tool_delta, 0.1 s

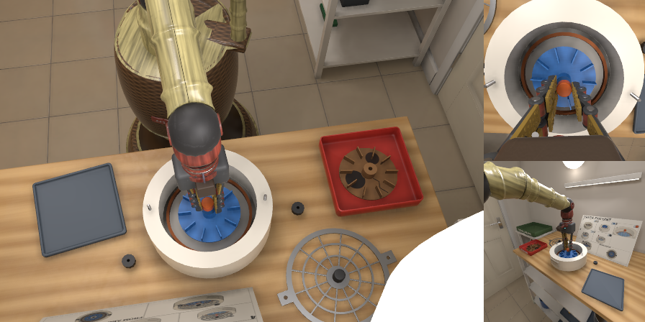R -73 921 397, 0 100 0, -97 0 -23, 24. Camera 1025, 0 88 47, 100 0 0

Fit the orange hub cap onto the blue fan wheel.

R501500506500500500492
